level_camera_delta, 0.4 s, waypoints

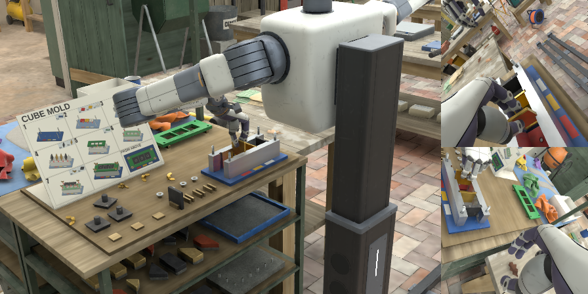R 276 660 1899, 0 100 0, -99 0 11, 36, tips 15 22 124, 24 72 125, 6 73 125, -10 40 66, -21 39 60. L 30 751 1697, 1 100 2, -73 2 -69, 2, tips 15 -37 124, 24 -54 125, 6 -54 125, -10 -42 56, -22 -42 51. Base. Camera 861, -2 41 91, 100 4 0

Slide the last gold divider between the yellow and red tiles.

R500500500500500500499t500499500i500500500m500500500r500500500l500500500 L500510501500500500498t501491497i499505498m500504498r500501501l501501500 B500501500
